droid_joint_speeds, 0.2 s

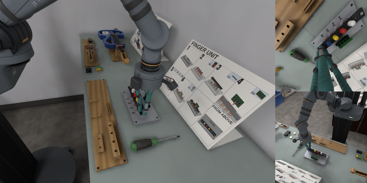R joints 28 -15 46 96 -11 44 156, 588 -165 65, 0 1 -100, 3 100 1, 18. Torso joints 820. Base. Camera 405 -547 493, 29 73 -62, 95 -30 8

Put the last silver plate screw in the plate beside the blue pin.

[0.17, -0.25, 0.02, -0.08, -0.02, 0.09, -2.14, 0.86, 0.000, 0.000, 0.000, 0.00]
